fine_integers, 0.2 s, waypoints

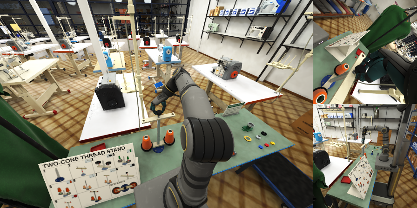R 390 -25 382, 1 0 -100, 12 99 0, 22, tips 13 16 105, 18 53 105, 3 50 105. Base. Camera 19 128 775, 72 -27 -64, -36 -93 0
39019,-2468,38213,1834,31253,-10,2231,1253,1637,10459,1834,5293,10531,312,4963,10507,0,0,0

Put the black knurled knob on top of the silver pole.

39090,-2281,37013,1831,31366,53,698,1306,3080,10158,1768,4585,10320,355,4283,10251,57,36,0
